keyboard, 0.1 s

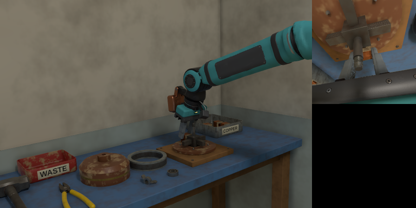R 96 342 1175, -20 94 27, -81 0 -59, 32. Base. Camera 405, -1 19 98, 100 4 0

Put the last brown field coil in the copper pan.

> a6 w9 x31
